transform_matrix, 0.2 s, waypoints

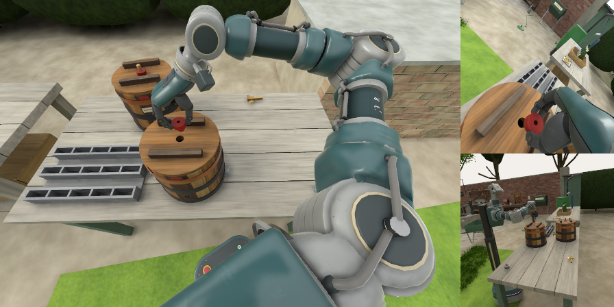R 451 -80 296, 0 -1 -100, 34 94 -1, 30, tips 16 23 124, 24 68 125, 6 68 125, -10 43 56, -22 42 51. Base. Head -31 58. Camera 113 -39 629, 45 -28 -85, -52 -85 0
matrix: -0.940 0.342 0.000 0.451 0.342 0.940 -0.008 -0.080 -0.003 -0.007 -1.000 0.296; gripper: 0.030; thumb: 0.016 0.023 0.124; index: 0.024 0.068 0.125; middle: 0.006 0.068 0.125; ring: -0.010 0.043 0.056; little: -0.022 0.042 0.051
base: 0.000 0.000 0.000
head: -0.548 1.008

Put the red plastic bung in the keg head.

matrix: -0.939 0.344 0.006 0.458 0.344 0.939 -0.003 -0.067 -0.006 -0.001 -1.000 0.279; gripper: 0.015; thumb: 0.017 0.044 0.118; index: 0.022 0.058 0.122; middle: 0.006 0.060 0.122; little: -0.021 0.041 0.052
